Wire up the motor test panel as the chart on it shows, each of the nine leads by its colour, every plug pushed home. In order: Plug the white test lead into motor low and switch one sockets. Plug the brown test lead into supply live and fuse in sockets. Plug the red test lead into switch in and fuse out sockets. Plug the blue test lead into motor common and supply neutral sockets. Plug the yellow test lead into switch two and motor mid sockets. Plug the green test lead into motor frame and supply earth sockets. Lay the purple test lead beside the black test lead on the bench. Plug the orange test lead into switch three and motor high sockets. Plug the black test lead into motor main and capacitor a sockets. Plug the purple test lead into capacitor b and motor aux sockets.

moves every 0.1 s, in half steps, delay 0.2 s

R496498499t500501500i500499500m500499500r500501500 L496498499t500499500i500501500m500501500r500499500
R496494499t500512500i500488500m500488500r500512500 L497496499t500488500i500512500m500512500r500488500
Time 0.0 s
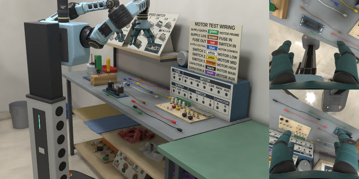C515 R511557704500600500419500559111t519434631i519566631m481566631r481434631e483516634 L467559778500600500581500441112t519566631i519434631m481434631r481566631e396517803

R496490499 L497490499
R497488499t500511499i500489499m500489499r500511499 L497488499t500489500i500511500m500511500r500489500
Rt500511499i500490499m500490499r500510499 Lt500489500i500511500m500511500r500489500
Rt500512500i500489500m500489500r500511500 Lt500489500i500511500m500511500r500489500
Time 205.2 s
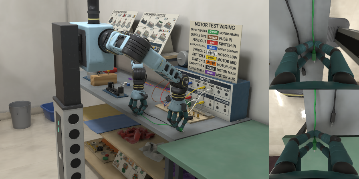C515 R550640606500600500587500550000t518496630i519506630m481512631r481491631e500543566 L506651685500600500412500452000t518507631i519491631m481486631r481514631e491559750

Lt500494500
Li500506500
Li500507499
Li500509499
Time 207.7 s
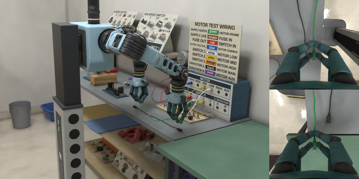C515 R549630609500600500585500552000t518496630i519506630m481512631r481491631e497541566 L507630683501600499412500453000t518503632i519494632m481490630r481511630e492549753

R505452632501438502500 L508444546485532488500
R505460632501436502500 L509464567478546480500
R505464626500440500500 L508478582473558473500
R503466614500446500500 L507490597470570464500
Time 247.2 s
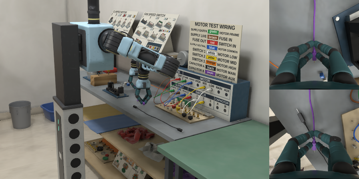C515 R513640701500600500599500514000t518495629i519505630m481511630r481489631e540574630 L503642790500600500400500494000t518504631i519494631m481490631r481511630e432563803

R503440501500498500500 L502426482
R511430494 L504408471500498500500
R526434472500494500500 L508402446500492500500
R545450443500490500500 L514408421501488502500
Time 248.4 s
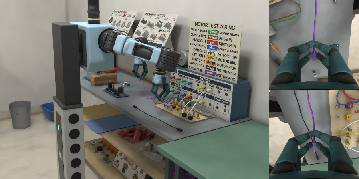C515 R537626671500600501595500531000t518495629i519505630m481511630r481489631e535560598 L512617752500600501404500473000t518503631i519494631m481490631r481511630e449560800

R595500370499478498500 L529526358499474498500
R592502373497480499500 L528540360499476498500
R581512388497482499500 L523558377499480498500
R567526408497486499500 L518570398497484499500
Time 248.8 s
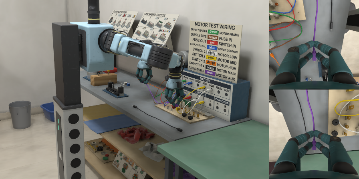C515 R554627650500600501590500543000t518495629i519505630m481511630r481489631e525554582 L517619729499600500409499459000t518503631i519494631m481490631r481511630e466564789

R545546437499490498500 L512580432497488499500
R525562463499494498500 L505586460
R509576484 L500588483499496498500e500532477
R501580496 L499588496
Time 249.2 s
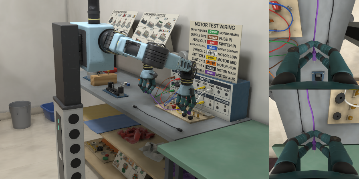C515 R565632635499600501587500549000t518495629i519505630m481511630r481489631e520552578 L520630712499600500413499451000t518503631i519494631m481490631r481511630e476571776

R498576501e520518520 L497580503
R496566501 L497568503
R498548501 L497550503
R496532501 L496534501
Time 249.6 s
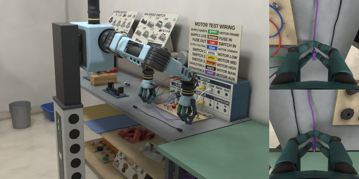C515 R566645634500600500587500550000t518495629i519505630m481511630r481489631e522555580 L520644711499600500414499449000t518503631i519494631m481490631r481511630e476576772

R496516501 L496518501
hold
hold
hold
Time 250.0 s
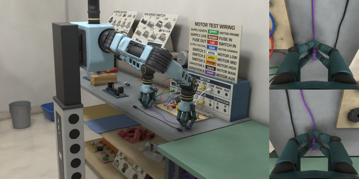C515 R566650634500600500586500550000t518495629i519505630m481511630r481489631e524557582 L520650711499600500414499450000t518503630i519494631m481490631r481511630e475579770

hold
hold
hold
R499498503 L497500503
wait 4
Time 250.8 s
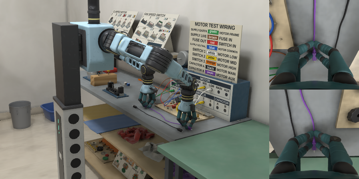C515 R566650634500600500586500550000t518495629i519505630m481511630r481489631e524557582 L520650711499600500414499450000t518503630i519494631m481490631r481511630e475579771

hold
Rt501520487i500468476m500465477r500535476 Lt500477485i500536473m500535476r500466477
Rt501509494i500482488m500479488r500522488 Lt500490493i500521487m500521488r500479489
Rt500494500i500503499m500498498r500502498 Lt500507499i500498497m500501498r500498498
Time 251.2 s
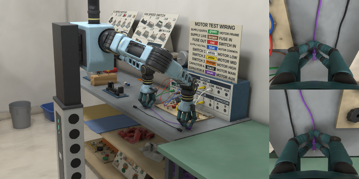C515 R566650634500600500586500550000t518495629i519505630m481511630r481489631e524557582 L520650711499600500414499450000t518503630i519494631m481490631r481511630e475579771

Rt500487501i500513501m500507500r500493500 Lt500514501i500488500m500492501r500506501
Rt500487502i500515502m500508501r500492500 Lm500492500r500507501
Rt500491502i500511502m500507501r500493501 Lm500492500r500507501
Rt500498501i500504501m500503501r500497501 Lm500497500r500503500
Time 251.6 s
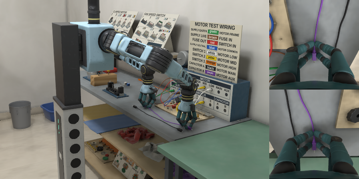C515 R566650634500600500586500550002t518489629i519508629m481513630r481487631e524557582 L520650711499600500414499450002t518510630i519492630m481487631r481513630e475579771

Ri500501500
Rr500501500 Lm500501500
Rm500499500
R496488501 L498490501
R496470501 L498472501
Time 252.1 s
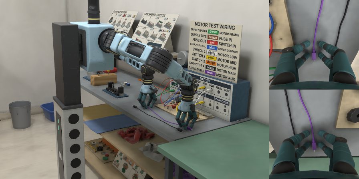C515 R566650634500600500586500550020t518482631i519518631m481519631r481481631e524557582 L520650711499600500414499450019t518518631i519483631m481481631r481518631e475579771

R498446501 L498448501
R496422501 L498424501
R496412501 L498412501
R496418501 L496418501
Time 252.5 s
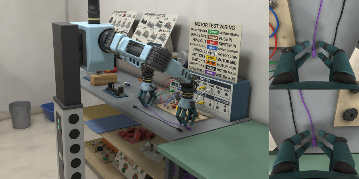C515 R566645634500600500586499550020t518482631i519518631m481518631r481482631e523556581 L520645711499600500414499450019t518518631i519483631m481482631r481518631e475578772

R498438501 L498436501e510470509
R498462501 L498462501
hold
hold
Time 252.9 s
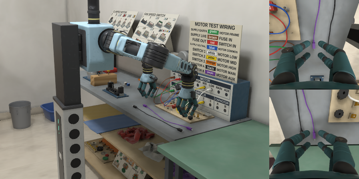C515 R566633634501600500586499550020t518482631i519518631m481518631r481482631e520552578 L520633711500600500414500450019t518518631i519483631m481482631r481518631e476573774

hold
hold
R482496519500502500500 L490500525494496494500t500503500i500497500m500498500r500502500
R463490539500506500500 L480504552490490489500
R439484567500510500500 L471506589481482482500m500498500r500502500
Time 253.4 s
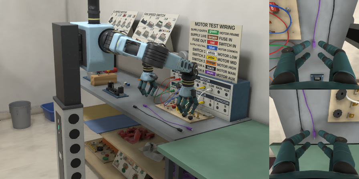C515 R566632634500600500587500550020t518482631i519518631m481518631r481482631e520551577 L520632711499600500414499450019t518518631i519482631m481482631r481518631e477572774

R421478588498514501500 L461510616475478477500
R409476601498514501500 L456510633470474475500i500499500
R405476607500516500500 L455512640467472474500
R403476607500516500500e549518553 L471512638466468472500e329470574
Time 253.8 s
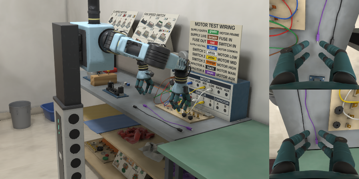C515 R556629645500600500589500545020t518482631i519518631m481518631r481482631e521552579 L516633725510599489419502441025t518521631i519480631m481480631r481520631e464572787

R403476607501516502500 L491516633468464469500
R403476607501516502500 L523518628468458465500
R403478607501518502500 L549522623469454462500
R403478607500518500500 L571522613471454460500
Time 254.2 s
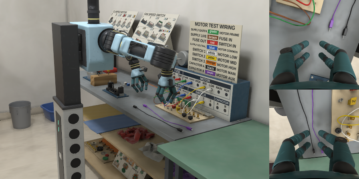C515 R540625663500600499593500537020t518482631i519518631m481518631r481482631e529556587 L513635747529592475432502427025t518521631i519479631m481479631r481521631e436569801

R401476608500518500500e555528616 L583522600472456459500
R403476607503516501500 L590518584477462459500
R403476607503516501500 L593516570481468460500
R402476606501516502500 L596514559485474463500e540532486
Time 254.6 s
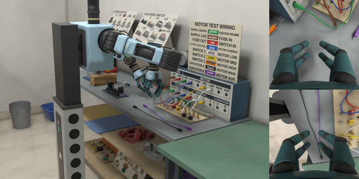C515 R525622681500600499596500527020t518482631i519518631m481518631r481482631e538561604 L525638765555578470452500412025t518521631i519479631m481479631r481521631e426568802

R402476606501516502500 L596514553486480467500
R402476606500516500500 L594510549490484474500
R405476602502516499500 L591508546493490479500
R417478589502514499500e477506625 L587506541496494482500
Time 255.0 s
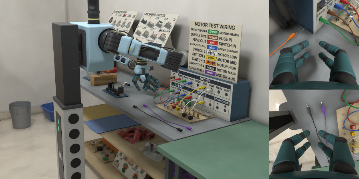C515 R509618698500600499598500518020t518482631i519518631m481518631r481482631e543565628 L541640776573563472465500406025t518521631i519479631m481479631r481521631e430573800

R434482571503512501500e477500595 L582506538497496486500
R456488543503508501500 L581504535498498488500
R476494521 L577504532497500491500
L568504524497500491500
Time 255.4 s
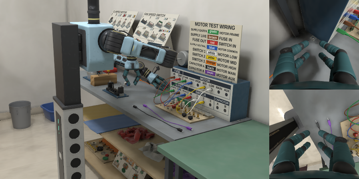C515 R496614713500600499599500510020t518482631i519518631m481518631r481482631e540567650 L555641784579555474468500405025t518521631i519479631m481479631r481521631e439581794

L555504516497500492500
R499500498 L534502507
hold
hold
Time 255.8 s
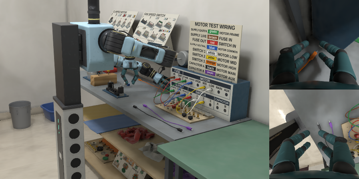C515 R494614715500600499600500509020t518482631i519518631m481518631r481482631e539567654 L566642789582550473468500405025t518521631i519479631m481479631r481521631e450587786

hold
hold
hold
hold
R501500496 L500496494
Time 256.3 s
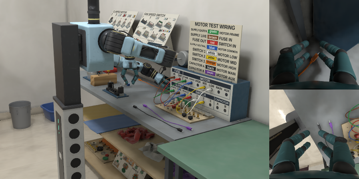C515 R494614715500600499600500509020t518482631i519518631m481518631r481482631e539567654 L567642790582550473468500405025t518521631i519479631m481479631r481521631e453587784

R500500494 L501496491
hold
hold
hold
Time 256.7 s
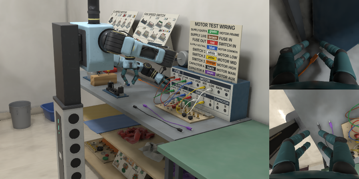C515 R494614715500600500600500509020t518482631i519518631m481518631r481482631e539567654 L567642789582550473468500405025t518521631i519479631m481479631r481521631e453587784

R499500498
hold
L497500499
L497512499
L496522499
L495530498
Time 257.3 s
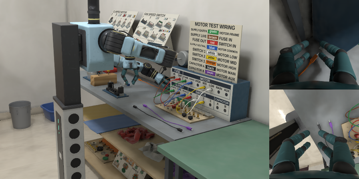C515 R494614715500600499600500509020t518482631i519518631m481518631r481482631e539567653 L568642789582550473468500405025t518521631i519479631m481479631r481521631e453587784

L497526497
L499518496
L499508498500498500500
hold
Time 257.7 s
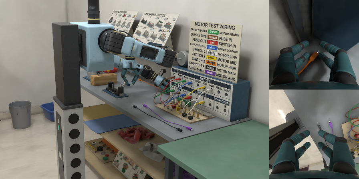C515 R494614715500600499600500509020t518482631i519518631m481518631r481482631e539567653 L567647789582550472468500405025t518521631i519479631m481479631r481521631e455589782

hold
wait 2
Lt500494500i500505500m500505500r500495500
L497500499
Lt500494500i500505500
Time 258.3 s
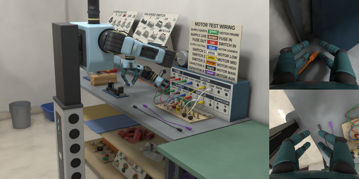C515 R494614715500600500600500509020t518482631i519518631m481518631r481482631e539567653 L567648789582550473469500405025t518521631i519479631m481479631r481521631e455590781

Lt500494500i500505500m500505500r500495500
Lt500494500i500505500m500505500r500495500
Lt500494500i500505500m500505500r500495500
Lt500494500i500505500m500506500r500494500
